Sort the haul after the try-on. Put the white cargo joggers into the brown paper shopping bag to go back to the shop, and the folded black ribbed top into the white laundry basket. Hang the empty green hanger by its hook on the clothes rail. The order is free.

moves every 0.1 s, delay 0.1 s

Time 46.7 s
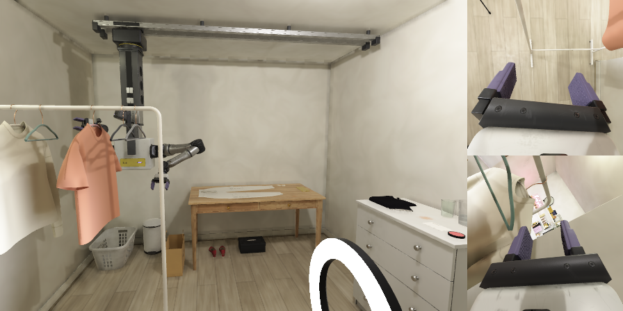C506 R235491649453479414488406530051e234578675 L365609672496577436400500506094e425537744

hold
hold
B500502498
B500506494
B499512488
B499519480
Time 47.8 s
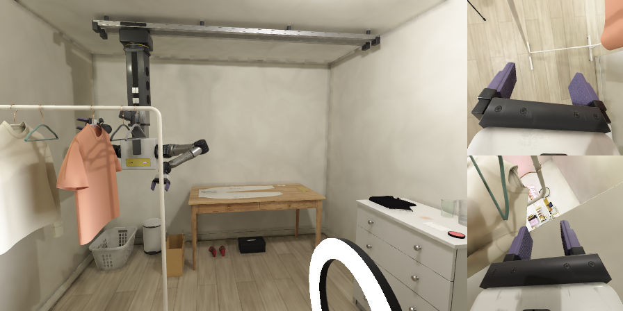C506 R236491657443479421491406532051e238578683 L367609665489577437401500517094e436537730

B492553447
B488557444
B484560441
B481564437
B478565435
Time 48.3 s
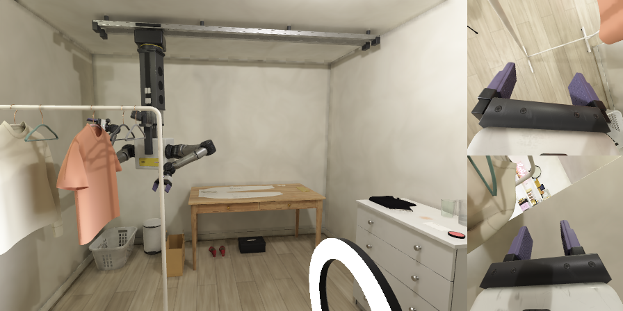C506 R241491676428479434498406533051e249578701 L371609657476577440407500537094e452537706

B474565434
R500500500 B470564433
B466563433
B464560434
B462557436
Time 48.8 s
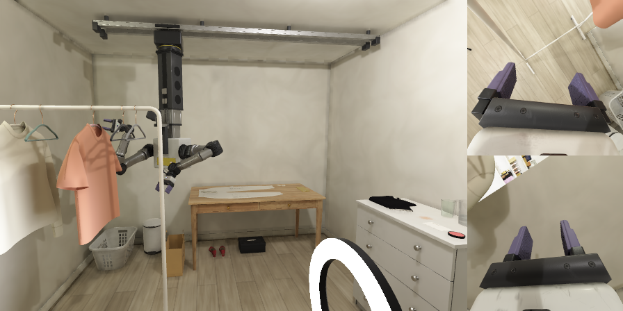C506 R255491706414479454506406532051e268578728 L375609654462577448419500559094e466537682

B461553438
B460548441
B461542444
B463538447
B465533452
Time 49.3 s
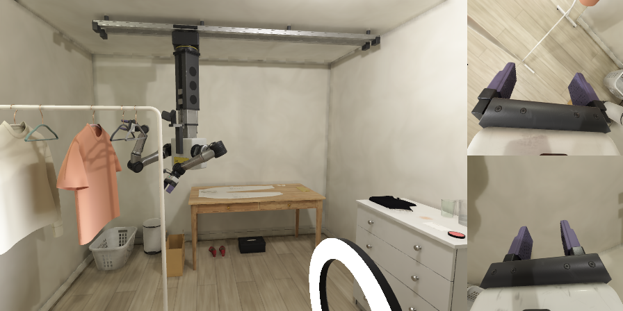C506 R273491738405479475513406530051e291578757 L378609660451577459435500576094e473537666

B467528457
B471523463
B476518469
B480513475
B485510481
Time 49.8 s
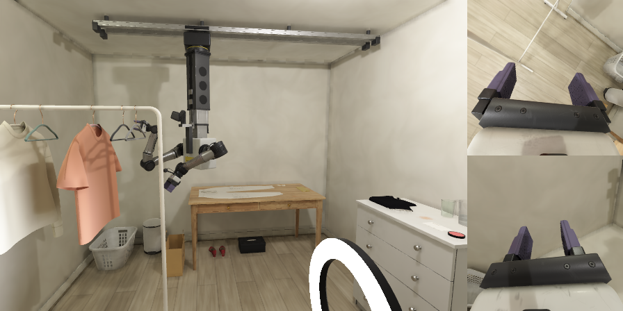C506 R287491761403479490518406528051e308578777 L379609668445577467448500585094e473537659

B491507488
B496502494
B499500496
B500500494
B499501488
